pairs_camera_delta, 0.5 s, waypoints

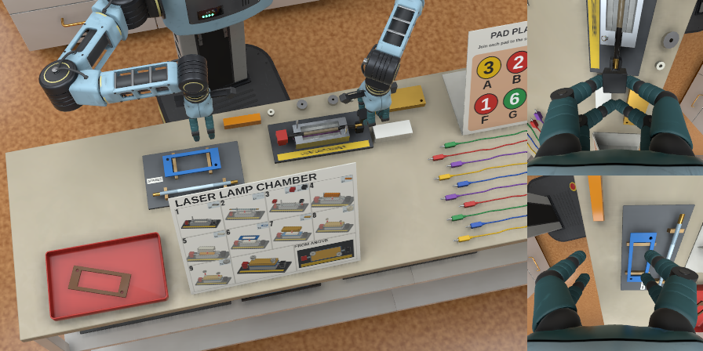R -153 -140 1901, 1 38 92, 16 91 -38, 77, tips 19 -47 131, 19 47 131, -19 47 131, -19 -47 131. L 270 -158 1934, 2 39 92, -25 -89 38, 22, tips 18 18 130, 19 -20 131, -19 -4 126, -19 6 126. Base. Camera 2625, -1 -39 -92

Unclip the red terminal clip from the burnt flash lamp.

R: position x=+132 y=+17 z=+17 rotation rx=-0.3 ry=+0.3 rz=-0.2 grip=-28 thumb thumb_x=+0 thumb_y=+15 thumb_z=-1 index index_x=+0 index_y=-18 index_z=-1 middle middle_x=+0 middle_y=-18 middle_z=-1 ring ring_x=+0 ring_y=+18 ring_z=-1 | L: position x=+95 y=-66 z=-11 rotation rx=-0.1 ry=-4.4 rz=-10.1 grip=-15 thumb thumb_x=+0 thumb_y=-29 thumb_z=-15 index index_x=+0 index_y=+43 index_z=-29 middle middle_x=+0 middle_y=+26 middle_z=-19 ring ring_x=+0 ring_y=-26 ring_z=-19 | base forward=+0 left=+0 turn_left=+0.0
